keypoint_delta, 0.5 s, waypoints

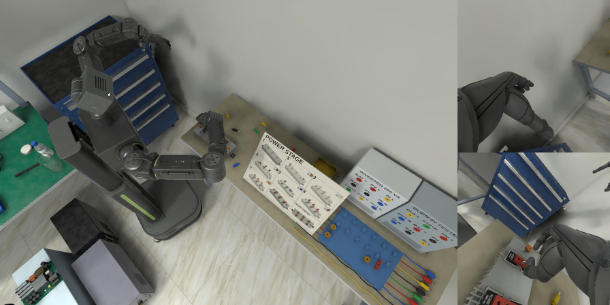R -212 1124 765, -3 100 8, -68 -8 73, 9, tips 14 24 90, 14 55 92, 6 37 61, -9 34 54, -18 33 49. L -414 899 1093, 0 100 0, -83 0 -56, 81, tips 13 10 103, 18 -89 104, 3 -90 105, -11 -90 102, -24 -88 86. Base. Camera 1211, -6 88 47, 100 7 0

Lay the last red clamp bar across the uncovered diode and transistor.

R439489458497501502503501496t500500500i500499500m500500500r500500501l500500500 L500500500 B500500500
